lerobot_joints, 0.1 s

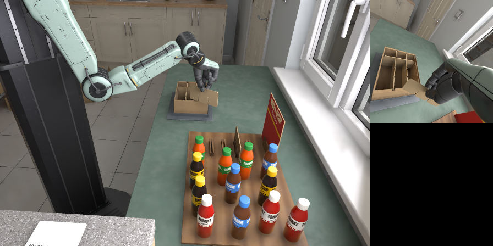R joints -62 11 105 21 -80 -30, 253 526 959, 0 7 -100, -9 99 7, 0, tips 19 46 148, 31 62 150, 8 64 150, -13 51 68. Torso joints 743. Base. Camera 944 -266 1467, -59 58 -55, 70 72 1
{"j1.pos": -62.3, "j2.pos": 11.2, "j3.pos": 104.5, "j4.pos": 21.1, "j5.pos": -80.4, "j6.pos": -29.8, "grip.pos": 0, "thumb_x.pos": 19.2, "thumb_y.pos": 45.7, "thumb_z.pos": 148.3, "index_x.pos": 30.8, "index_y.pos": 62.2, "index_z.pos": 150.1, "middle_x.pos": 8.2, "middle_y.pos": 64.2, "middle_z.pos": 149.6, "ring_x.pos": -13.3, "ring_y.pos": 51.4, "ring_z.pos": 67.6, "t1.pos": 742.6, "forward.pos": 0.0, "left.pos": 0.0, "turn_left.pos": 0.0}

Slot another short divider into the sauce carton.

{"j1.pos": -65.1, "j2.pos": 13.3, "j3.pos": 102.5, "j4.pos": 25.0, "j5.pos": -82.4, "j6.pos": -34.9, "grip.pos": 0, "thumb_x.pos": 20.3, "thumb_y.pos": 56.9, "thumb_z.pos": 145.2, "index_x.pos": 28.8, "index_y.pos": 56.1, "index_z.pos": 147.8, "middle_x.pos": 7.4, "middle_y.pos": 60.0, "middle_z.pos": 147.3, "ring_x.pos": -13.3, "ring_y.pos": 50.5, "ring_z.pos": 68.1, "t1.pos": 742.6, "forward.pos": 0.1, "left.pos": 0.0, "turn_left.pos": 0.0}
